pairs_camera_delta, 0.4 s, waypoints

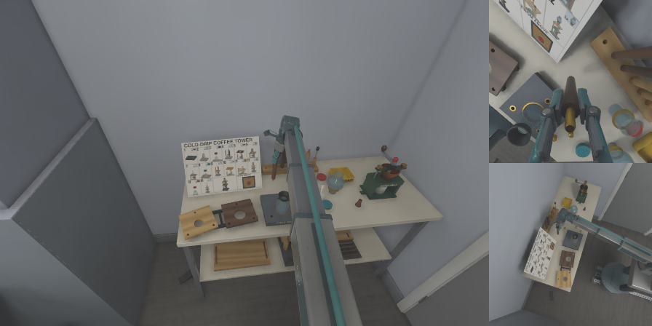R 162 -20 1134, -17 68 71, 55 -53 64, 21. Camera 921, 0 -77 -64

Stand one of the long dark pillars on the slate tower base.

position x=+18 y=+63 z=-73 rotation rx=-0.2 ry=+0.0 rz=+0.0 grip=-9
